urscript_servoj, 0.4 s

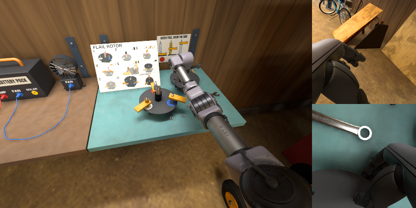R joints 56 51 38 23 -98 -148, 429 -802 28, 22 -66 -72, -23 69 -69, 19, tips 15 30 125, 22 65 126, 5 64 125, -12 66 122, -32 64 109. L joints 46 6 103 -55 -106 99, 538 460 248, 71 41 -57, 50 -87 0, 96, tips 15 12 123, 26 -105 124, 5 -106 125, -16 -106 122, -40 -102 103. Torso joints 305. Base. Head -58 45. Camera 203 -69 581, 37 -60 -71, -85 -53 0
servoj([0.9741, 0.8919, 0.6694, 0.4024, -1.7103, -2.5791]) # right
rq_move(204) # right
set_thumb([0.015, 0.030, 0.125]) # right
set_index([0.022, 0.065, 0.126]) # right
set_middle([0.005, 0.064, 0.125]) # right
set_ring([-0.012, 0.066, 0.122]) # right
set_little([-0.032, 0.064, 0.109]) # right
servoj([0.7958, 0.1046, 1.8037, -0.9659, -1.8478, 1.7204]) # left
rq_move(0) # left
set_thumb([0.015, 0.012, 0.123]) # left
set_index([0.026, -0.105, 0.124]) # left
set_middle([0.005, -0.106, 0.125]) # left
set_ring([-0.016, -0.106, 0.122]) # left
set_little([-0.040, -0.102, 0.103]) # left
set_torso([0.305])
set_base([0.000, 0.000, 0.0000])
set_head([-1.0157, 0.7842])

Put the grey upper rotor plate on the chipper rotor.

servoj([1.0229, 0.8858, 0.6297, 0.3599, -1.7063, -2.6005]) # right
rq_move(215) # right
set_thumb([0.015, 0.034, 0.125]) # right
set_index([0.022, 0.063, 0.125]) # right
set_ring([-0.013, 0.063, 0.122]) # right
set_little([-0.031, 0.060, 0.109]) # right
servoj([0.7964, 0.1010, 1.8021, -0.9676, -1.8472, 1.7217]) # left
set_base([0.000, 0.000, -0.0001])
